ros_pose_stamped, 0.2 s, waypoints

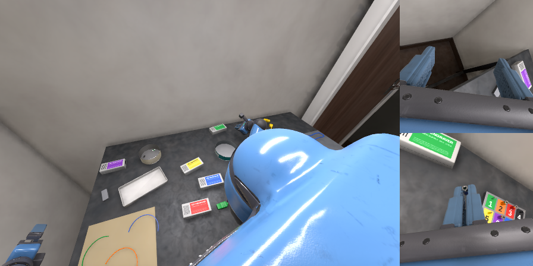R 412 -798 82, 70 -31 -64, 3 -89 45, 8. L 549 263 130, 81 8 -58, 40 -79 45, 94. Base. Head -46 41. Camera 88 -61 694, 52 -54 -66, -72 -69 0
right_pose: {position: {x: 0.4118, y: -0.7982, z: 0.0820}, orientation: {x: 0.901, y: 0.100, z: 0.365, w: 0.211}}
right_gripper: {position: 0.0080}
left_pose: {position: {x: 0.5487, y: 0.2632, z: 0.1296}, orientation: {x: 0.836, y: 0.300, z: 0.446, w: 0.112}}
left_gripper: {position: 0.0940}
base: {forward: 0.0000, left: 0.0000, turn_left: 0.000}
head: {pan: -0.808, tilt: 0.722}

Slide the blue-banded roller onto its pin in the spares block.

right_pose: {position: {x: 0.3678, y: -0.8680, z: 0.0720}, orientation: {x: 0.873, y: -0.174, z: 0.416, w: 0.185}}
right_gripper: {position: 0.0000}
left_pose: {position: {x: 0.5489, y: 0.2628, z: 0.1287}, orientation: {x: 0.836, y: 0.300, z: 0.446, w: 0.111}}
base: {forward: 0.0004, left: -0.0002, turn_left: 0.000}
head: {pan: -0.791, tilt: 0.727}
